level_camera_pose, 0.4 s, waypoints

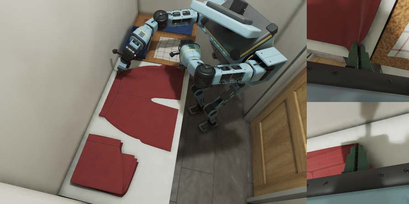R -236 1021 886, -44 90 2, 21 8 98, 4. L 206 1012 901, 0 100 -2, 20 2 98, 4. Base. Camera 1059, 0 85 52, 100 0 0
R441755471456590502521508598004 L552753475500600498520502598004 B500500500

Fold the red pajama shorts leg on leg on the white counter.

R441750469455589496521514597000 L550746471499600495520505598000
